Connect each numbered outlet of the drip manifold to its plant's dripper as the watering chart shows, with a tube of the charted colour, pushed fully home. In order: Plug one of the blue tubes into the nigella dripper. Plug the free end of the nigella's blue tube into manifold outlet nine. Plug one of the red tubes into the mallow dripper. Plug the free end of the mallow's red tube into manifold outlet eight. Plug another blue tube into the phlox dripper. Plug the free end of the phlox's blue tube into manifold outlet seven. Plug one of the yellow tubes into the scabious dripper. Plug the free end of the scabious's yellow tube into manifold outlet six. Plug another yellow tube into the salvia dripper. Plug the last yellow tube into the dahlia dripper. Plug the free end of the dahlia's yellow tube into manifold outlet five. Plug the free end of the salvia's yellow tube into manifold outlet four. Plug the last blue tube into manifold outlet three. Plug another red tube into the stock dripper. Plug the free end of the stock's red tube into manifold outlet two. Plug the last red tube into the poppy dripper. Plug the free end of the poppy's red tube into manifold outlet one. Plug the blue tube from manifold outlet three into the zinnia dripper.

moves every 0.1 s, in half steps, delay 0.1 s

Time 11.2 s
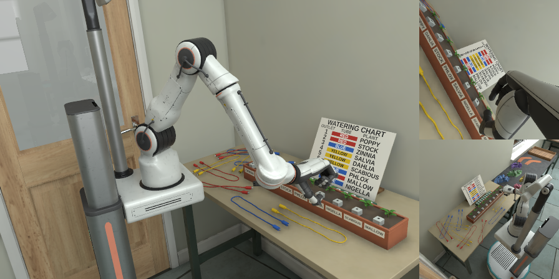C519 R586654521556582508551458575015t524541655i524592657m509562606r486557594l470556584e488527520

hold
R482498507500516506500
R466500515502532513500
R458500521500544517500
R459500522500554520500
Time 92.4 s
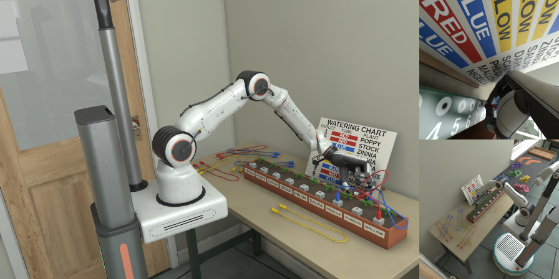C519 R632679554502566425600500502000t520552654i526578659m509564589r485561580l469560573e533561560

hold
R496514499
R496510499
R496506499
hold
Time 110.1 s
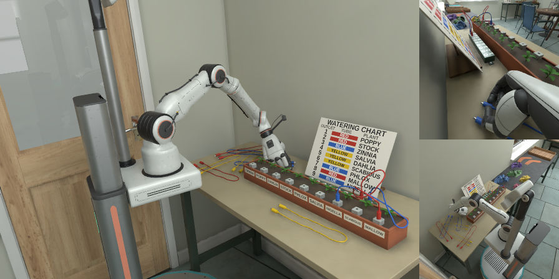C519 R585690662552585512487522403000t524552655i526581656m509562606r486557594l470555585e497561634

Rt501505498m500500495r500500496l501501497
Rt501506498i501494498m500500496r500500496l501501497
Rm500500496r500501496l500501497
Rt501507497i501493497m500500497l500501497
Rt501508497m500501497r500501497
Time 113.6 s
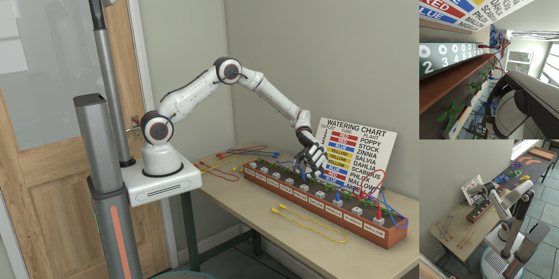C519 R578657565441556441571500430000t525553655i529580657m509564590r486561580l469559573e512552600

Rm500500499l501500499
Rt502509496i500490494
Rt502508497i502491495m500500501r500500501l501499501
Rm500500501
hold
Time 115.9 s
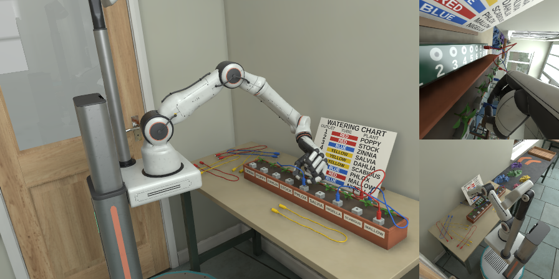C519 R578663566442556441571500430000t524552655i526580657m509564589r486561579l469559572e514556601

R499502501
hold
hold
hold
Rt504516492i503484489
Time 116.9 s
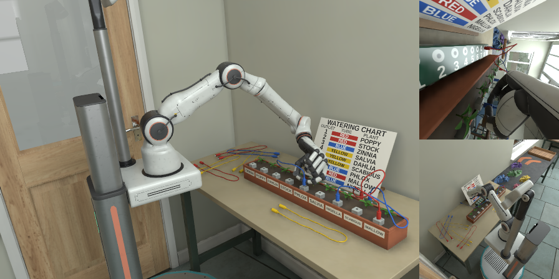C519 R578664566442556441571500430000t523553655i526580657m509563590r486561580l469559572e515557602

R496514504
R496514504
R499510504
R500510506
R501510504
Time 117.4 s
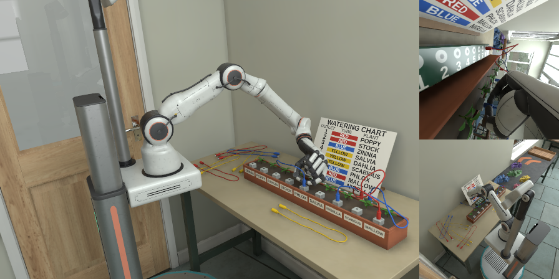C519 R578665566442556441571500430000t523553655i526580657m509564589r486561580l469559572e515558602

R500512503t505528483i506474482m500500499
hold
R497510503
R497504503
R497500503
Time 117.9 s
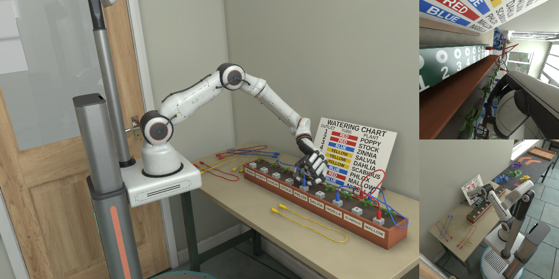C519 R578666566442556441571499430000t522553655i526580657m509564589r486561580l469559572e515558602

hold
hold
R499500501t503514493i503486492
Rt499500500i500499500
Rt500499500i500501500
Rt500498500i500502500
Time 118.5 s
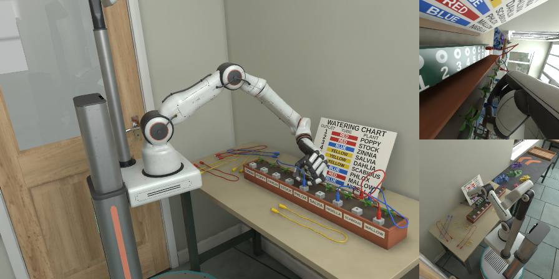C519 R578666566442556441571500430000t522553655i526581658m509564589r486561580l469559572e515558602

Rt501497500i500502500
R499498499t500497500i499503500
Rt500497500i499503500
Rm500499505r500498503l501498503
Rt501499500i500501499m500497510r500496505l500499505
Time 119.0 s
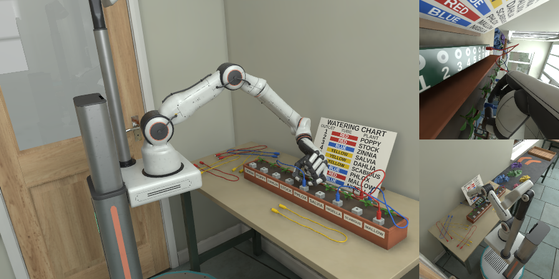C519 R578666566442556441571500430004t522549655i525585658m509564589r486561580l469559572e515558602

Rt502500500i500500499m500497511r500497509l501496505
Rt502499500i500501499m500499509r500500506l501498506
Rm500501506r500500504l500500504
R504496504t500495500i499504500m500500503r500500503l501500505
R514492514t500493500i499506500m500501503r500500503l501500502
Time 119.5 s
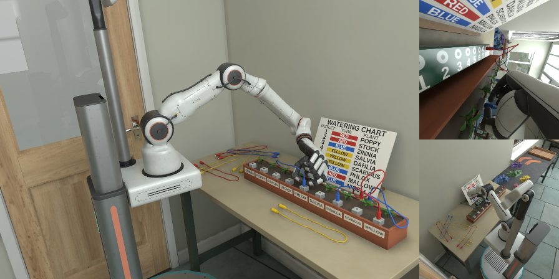C519 R578666566442556441571500430005t524548655i525586657m509561602r486558589l469556580e515558602

R522488524r500500503l501500502
R523488525r500500503l500500502
R523488525
R524488524
R517466525506500494500
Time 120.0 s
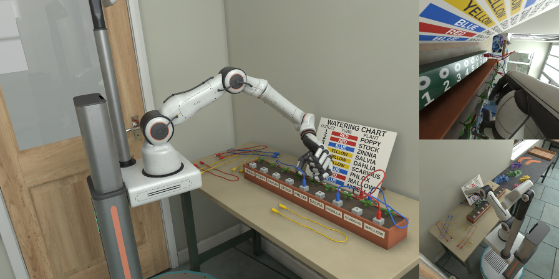C519 R585663573442556441571500430015t524541655i524592657m509562605r486558594l469556585e516562604

R506426528512500484500
R495404540522500471500
R487412554532502461500
R484434565537502458500
R481458577539502457500
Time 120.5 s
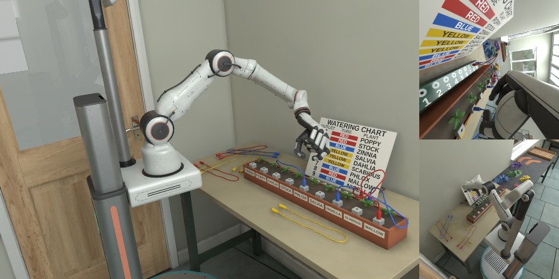C519 R586645585458578454570496429015t524541655i524592657m509562605r486558594l469556585e506544603

R480478584540504455500
R480492584540504455500
R479498582542504457500
R477504584543502455500
R477510587545502457500
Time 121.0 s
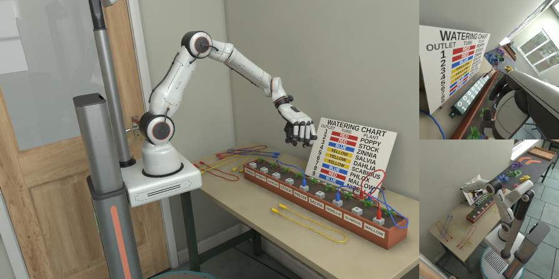C519 R584643607492598484567494426015t524541655i524592657m509562605r486558594l469556585e485524600

R477518589543502461500
R479524588539502465500
R479528582532500473500
R483526570524500481500
R485522555517500488500
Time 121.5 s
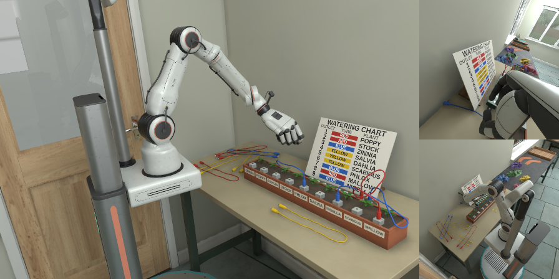C519 R580648636528594521565498424015t524541655i524592657m509562605r486558594l469556585e475519601

R491516538511500494500
R496508518
hold
hold
hold
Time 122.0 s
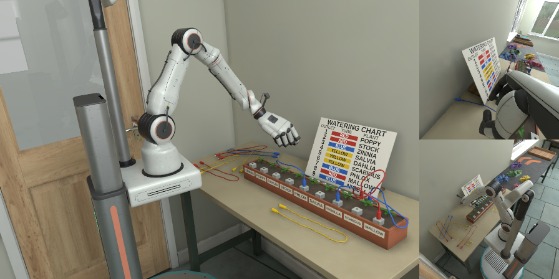C519 R579651643532591527564500423015t524541655i524592657m509562605r486558594l469556585e476521605

R499498499
R500500497t500504500i500497500
R505520486497502503500t500505499i500497499m500500499r500500499l501500499
R514544471493504510500t500503500i500498500m499500500r500499500l501500500
R521564461483510520500t500502499i500497499m499500500r500500499l501500499
R525572457475516532500t501506497i501493497m500500496r500500496l500501497
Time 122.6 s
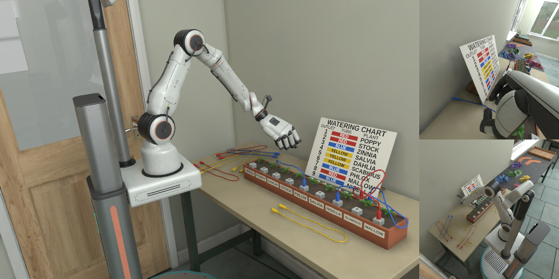C519 R580656640529593524563500422010t524545654i525590656m509562605r486557593l470556584e480523606

R522574457472518537500t500499500i500499500m500500501r500500501l500500501
R519570460475516534500m500500502r500500502l500500501
R516558466483512523500
R512548470490506513500
R508528480496502504500
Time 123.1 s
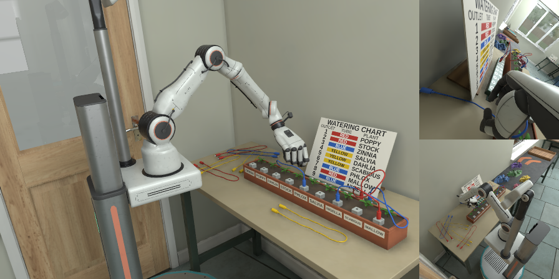C519 R585676629502600502551500414010t524544654i525589657m509562605r486557594l470556584e498541614

R503510491
R500500497
R499500499500500500500
R499498499
hold
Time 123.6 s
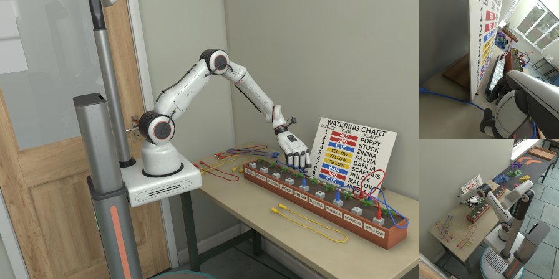C519 R586680626500600500550500414010t524544654i525589657m509562605r486557594l470556584e500544614

R499500499
R507512504
R516524510
R520530511
R520530511
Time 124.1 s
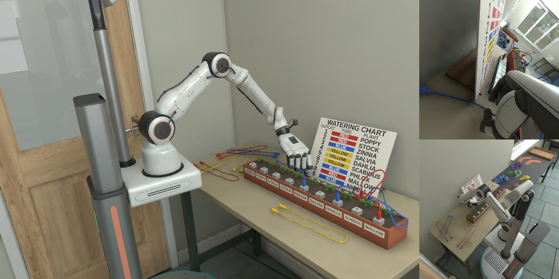C519 R588684628499600500550500414010t524544654i525589657m509562605r486557594l470556584e502547615

R511526505
R504522501
R499514499
R499508499
R499504499
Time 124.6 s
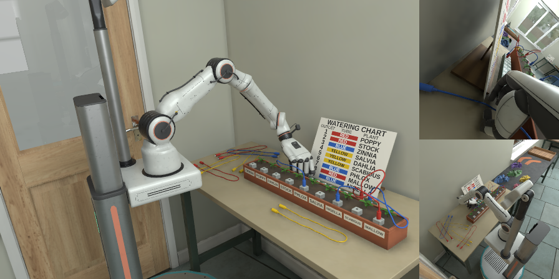C519 R591690629500600500550500414010t524544654i525589657m509562605r486557594l470556584e506554617

R499502499
hold
Rt500506500i501495500
hold
Ri500495500
Rt500502500i500495500
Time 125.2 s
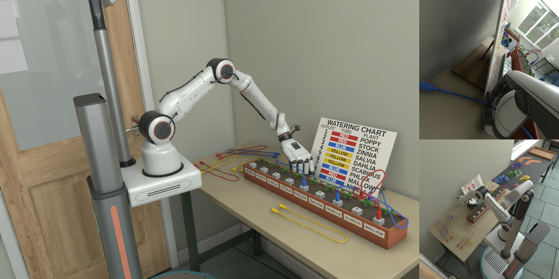C519 R591690629500600500550500414004t524548654i526585657m509562605r486557594l470556584e506554617

Rt500502500i500495500
Rt500502500i501495500
Rt500503500i501494500
Rt500504500i501494500
Rt500504500i500494499
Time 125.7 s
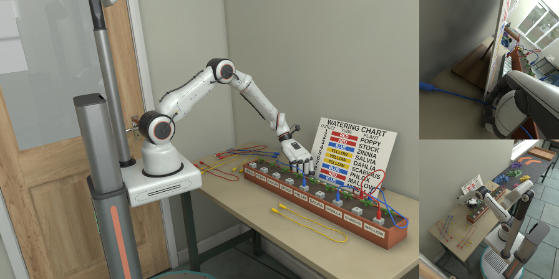C519 R591690629500600500550500414000t524552655i526579657m509562605r486557594l470556584e506554617

Rt500504500i500494499
Rt500505499i501494498
Rt501502498i501497498
Rt501505497i501494496m500500497r500500497l501500498
Rt501508496i502491495m500500495r500500496l501500496
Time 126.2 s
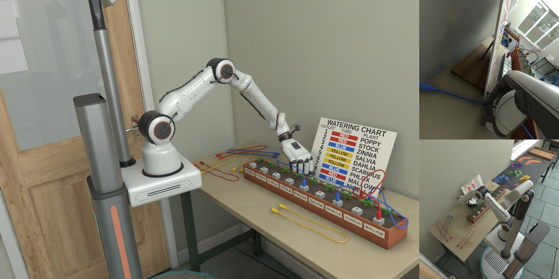C519 R591690629500600500550500414000t524554656i526575658m509562605r486557594l470556584e506554617

Rt501509496r500500496
Rm500500495r500500496l501501496
Rm500500496r500500496l501501496
Rm500500496r500501496
Rm500500496r500501496l500501497
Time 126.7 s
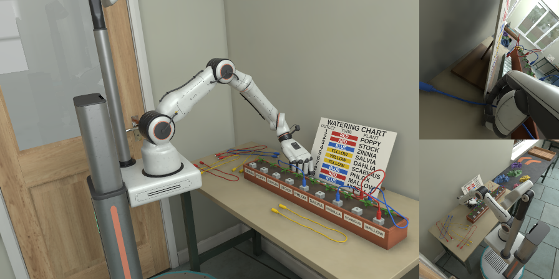C519 R591690629500600500550500413000t525554655i528574657m509562598r486557587l470557578e506554617

Rm500500496r500501496l500501497
Rt500508497m500500496r499501496l500501497
R497496500m500501496r499501497l500501497
R493484504t500508496r499502498
R486466512499498501500t500507497i500493496m500502498r500502498
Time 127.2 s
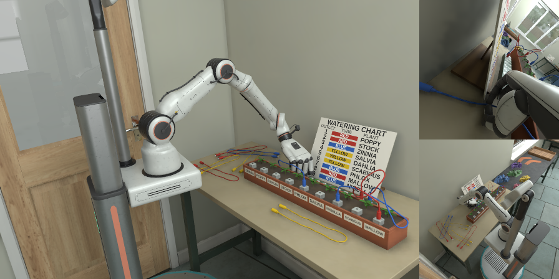C519 R591690629500600500550500413000t525555655i528574657m509562591r486558581l470559574e506554617

R476436524493492504500t500505498i500495497l500501499
R468410536487486507500i500494497r500502499
R460398536485484510500t500506497
R458394526483480512500t500507497i501493496
R461394515482478513500i502492496
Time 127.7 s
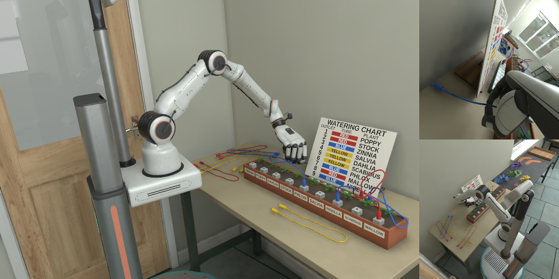C519 R585675635497600494556497417000t525554655i526575657m509564589r486561580l469560572e497544619

R462392508482478513500t501508496
R465388502482476513500
R463390495479474513500i501492495
R457392489478474515500
R447404482478474515500
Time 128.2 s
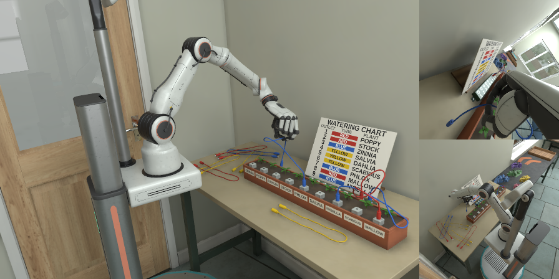C519 R573642637490596474575490435000t525555655i527574657m509564589r486561580l469560572e483529615

R430418471476474516500
R416440460476476516500
R406464451478476517500
R401486444478476517500
R401506444478478517500
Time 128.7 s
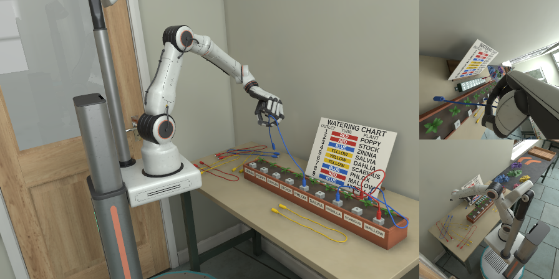C519 R553623628487587453590490457000t525555654i527574657m509564589r486561580l469560572e466517605

R401522444479480516500
R406540445479482516500
R413552449480484514500
R426558456486486512500
R440556464490490510500
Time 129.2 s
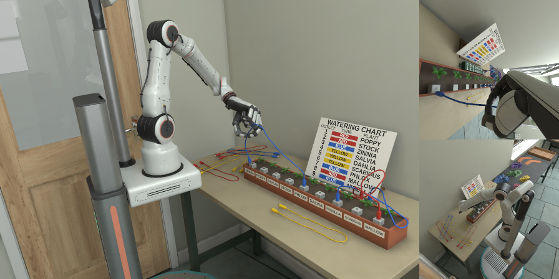C519 R528631614488575435597496477000t525555654i527574657m509564589r486561580l469560572e455512598

R453548471493494507500
R467546474496498507500
R494550472500502508500
R519558463506506511500
R539562448512510514500
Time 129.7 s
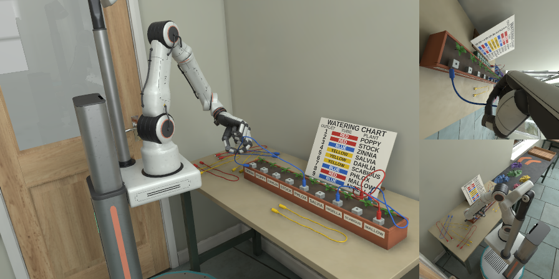C519 R517645606487571430598501482000t525555654i527574657m509564589r486561580l469560572e456513602

R548560436519512518500
R554556427524510518500
R555552428529504514500
R547554437534492505500
R537552450534482497500
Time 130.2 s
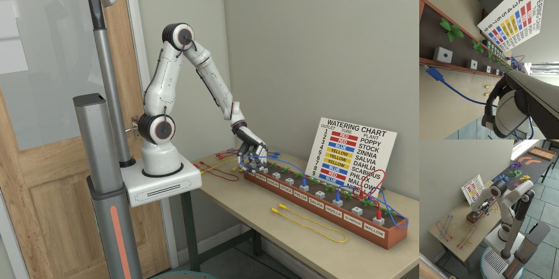C519 R529662589468577445594522476000t525555654i527574657m509564589r486561580l469560572e470516598

R522540466528476488500
R512528479522476485500
R505518486520480486500
R504514487517482488500
R501512490514482488500
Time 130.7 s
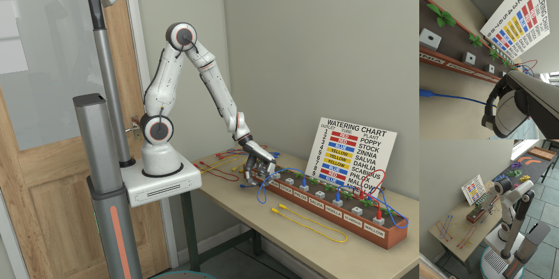C519 R536674581481589460598520498000t525555654i527575657m509564589r486561580l469560572e472515588

R501512493513482490500
R503510494511484494500
R503508494510490498500
hold
hold
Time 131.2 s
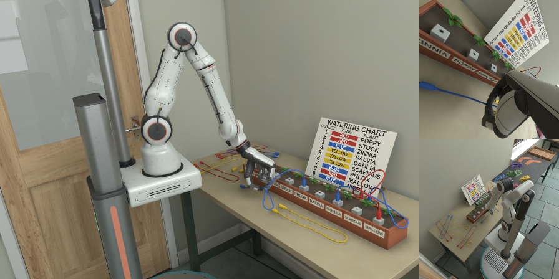C519 R537678579491594467598515515000t525555654i527575657m509564589r486561580l469560572e473515584

hold
hold
hold
hold
R500498500
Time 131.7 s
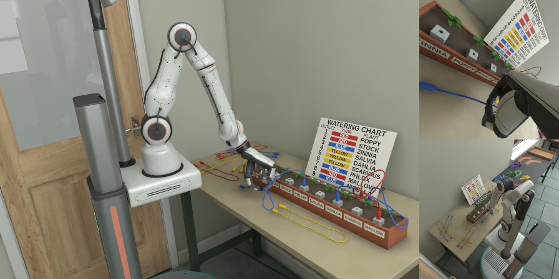C519 R537677579491594468598514515000t525555654i527574657m509564589r486561580l469560572e473515583

R501498501
hold
R500500500
hold
hold
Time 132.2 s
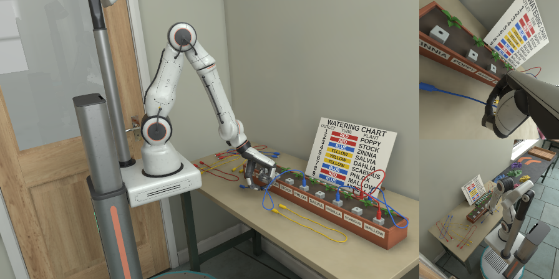C519 R538677580491594468598514515000t525555654i527574657m509564589r486561580l469560572e473515584

hold
hold
R506506491503494497500
R510514484507488496500
R508516480508486497500
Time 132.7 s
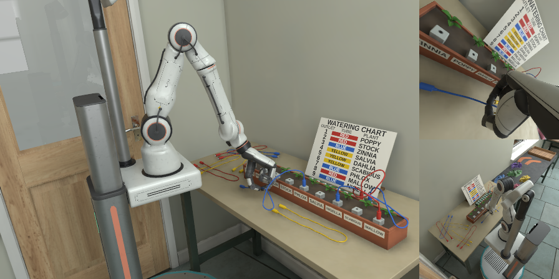C519 R538678579493595468598513517000t525555654i527574657m509564589r486561580l469560572e474515583

R508514480511486497500
R507516479513484496500
R507518479513484496500
R507520479514484494500
R509524476515480493500
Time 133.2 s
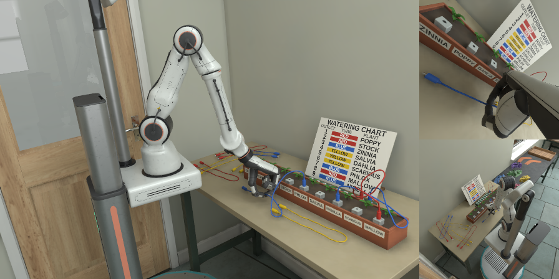C519 R541683574500597476594508532000t525555654i527574657m509564589r486561580l469560572e481518575

R512526473517478494500
R510520479513484496500t500506497i501495497m500499502r500499501l501499502
R501508490507494498500t500499499i500503499m500501505r499500505l502497504
Rt500493500i499511500m500498512r500498507l502495508
Rt500491501i498512500m500499507r500497511l501498506
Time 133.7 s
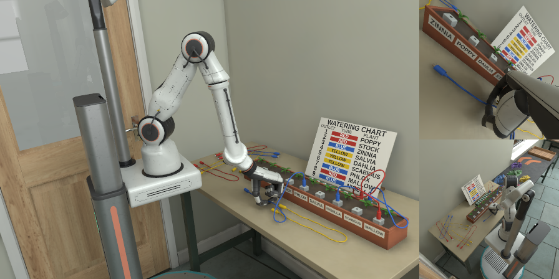C519 R544688569506599487589500546000t525555654i527576656m509564591r486560582l469558574e488524564

Rt500492501i498510500m500500504l500499504
Rt500497500i499504500m500500503r500498505l500500502
Rm500500503r500500502l500500502
Ri500499500m500500503l500500503
Rm500500503r500500501
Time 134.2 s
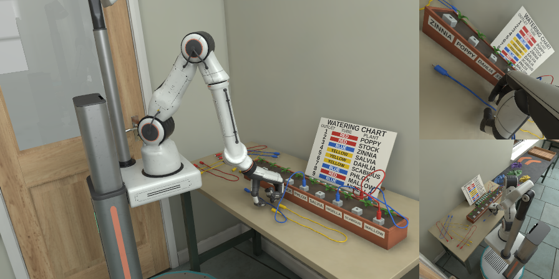C519 R544688569507599488589500546009t525546654i525589656m509562601r486557593l470555581e488524564

Rl501500502
Rm500500502
hold
Rt500498500i500501500
R500478500t500495500i500505500
R500450500
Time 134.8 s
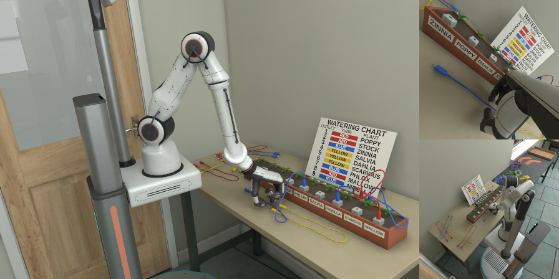C519 R544688569506599488589500546010t525545654i525589656m509562605r486557594l470555584e488524564

R489444514507496504500
R477460536517492511500
R472478543526492517500
R477486539531492519500
R477494536537492522500
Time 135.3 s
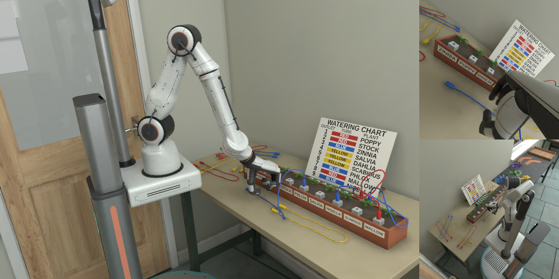C519 R539677577499600501587500550016t524541654i525593656m509562605r486557594l470555584e477517566

R479500536543490525500
R479508539544488529500
R479516541543488530500
R478522543536490526500
R478524543526494519500
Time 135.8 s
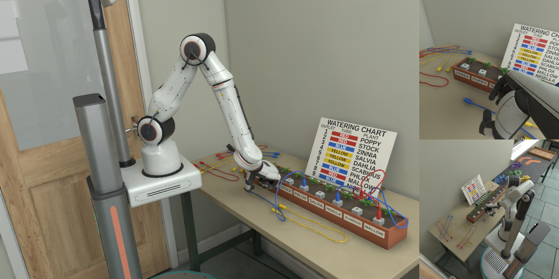C519 R533678590475590535581500559016t524541654i525593656m509562605r486557594l470555584e488525558

R484520534516496512500
R492510517
hold
Ri499500500
Ri499500500
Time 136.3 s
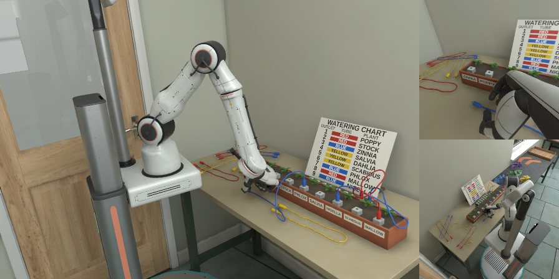C519 R530681596468584543580499561015t524541654i525592656m509562605r486557594l470555584e497533556

R499500501
hold
R496506513501504501500
R488516530501512501500
R481526546499516501500i499502500
R481530551497516503500
R487528540497512503500i499505501
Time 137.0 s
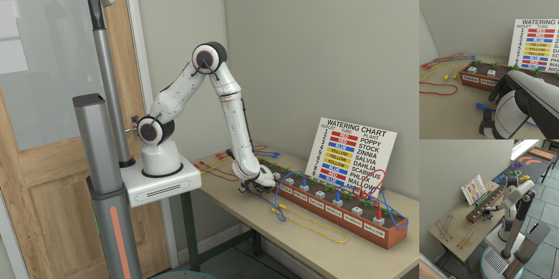C519 R528684601472584547584498554014t524541654i525589656m509562605r486557594l470555584e498534557

R495528523i499507501
R503524511497498503500
R504522507i499508501
R506516506t500506500i500497501
hold
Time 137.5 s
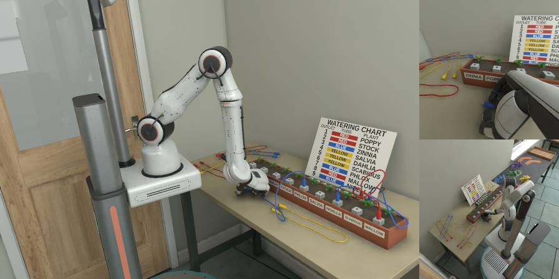C519 R525690606477584549588496548014t524541654i525590656m509562605r486557594l470555584e503538558

Ri500495500
Ri501495500
R503504503t498502501i500496501
Rt498502501i500496501
Rt498504500i500495500
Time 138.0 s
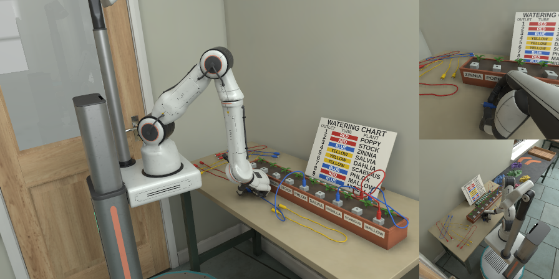C519 R526691606475584548587499549004t526547654i526582656m509562605r486557594l470555584e503538559

Rt499505500i501495500
Rt499500500i500499500
Rt499506498i501494497m500499499r500500498l500500499
Rt500512495i502489494m500500495r500500496l500500496
Rt500516493i503486492r500500496l501500496
